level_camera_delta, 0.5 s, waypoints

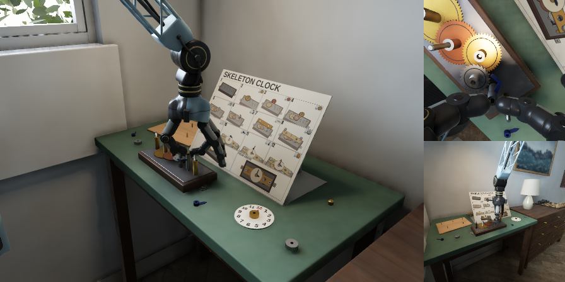R -65 413 847, -4 100 1, 100 4 -6, 6, tips 0 -18 159, 30 95 176, 0 12 160, -30 96 175. Base. Camera 494, 0 40 92, 100 0 0

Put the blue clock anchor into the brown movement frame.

R500508500500500500494t500502499i500500500m500496498r500500500 B500500500
